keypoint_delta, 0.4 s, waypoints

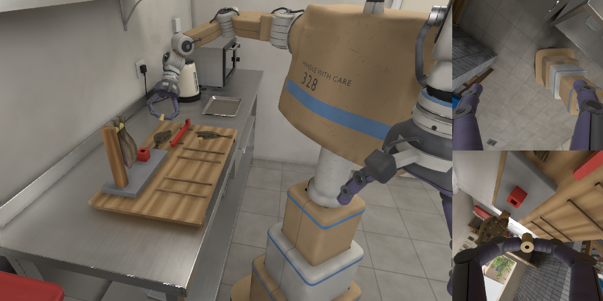R -230 441 888, -14 68 -72, 89 41 22, 11, tips 0 -15 129, 0 13 130. L 203 263 223, 0 100 0, -45 0 89, 126, tips 0 75 146, 0 -74 147. Base. Camera 1531, 0 54 84, 100 -1 0

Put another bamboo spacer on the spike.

R460508487491395452476376431t500502498i500495497 L500500499499501500499501500 B500500500
